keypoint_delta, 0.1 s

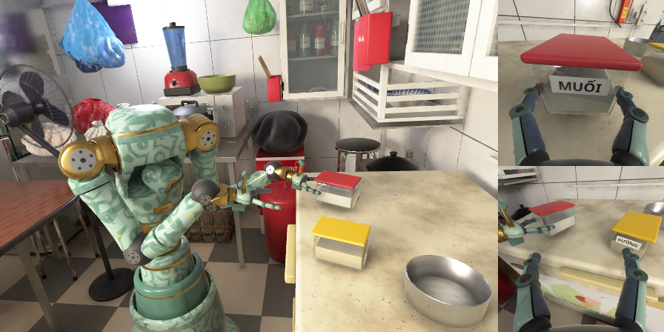R 32 358 690, 95 26 17, 17 0 -99, 83, tips 0 -50 96, 0 49 97. L 193 407 834, 82 16 -55, -56 0 -83, 74, tips 0 42 97, 0 -43 96. Camera 461, -3 36 93, 100 8 0

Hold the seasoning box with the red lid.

R508508506 L490501491477500493478500454t500461496i500560478
